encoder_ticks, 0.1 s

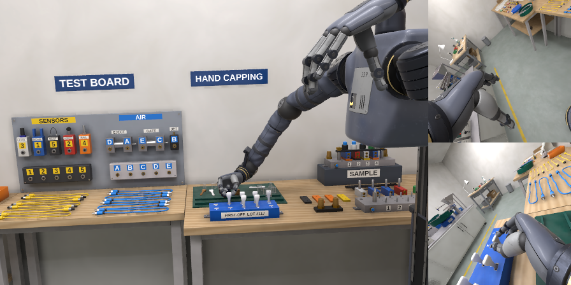R joints 46 61 -111 48 34 72 110, 447 -410 73, -1 94 -35, 100 3 3, 6, tips 16 32 124, 15 62 126, 7 45 66, -10 41 59, -21 40 53. L joints 68 122 -30 139 112 -73 29, 292 365 485, 0 0 -100, -100 0 0, 96, tips 15 12 123, 21 -106 124, 4 -106 125, -13 -107 122, -28 -104 102. Torso joints 808. Base. Camera 519 995 505, -2 -99 -17, -100 2 -4
2576,2739,780,2590,2438,2865,3303,6,16,32,124,15,62,126,7,45,66,-10,41,59,-21,40,53,2818,3439,1711,3629,3327,1217,2379,96,15,12,123,21,-106,124,4,-106,125,-13,-107,122,-28,-104,102,808,0,0,2048

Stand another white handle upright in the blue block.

2575,2738,781,2589,2437,2865,3303,8,16,30,124,16,62,126,7,45,66,-10,41,59,-21,40,53,2817,3439,1712,3630,3327,1217,2379,96,15,12,123,21,-106,124,4,-106,125,-13,-107,122,-28,-104,102,808,0,0,2048
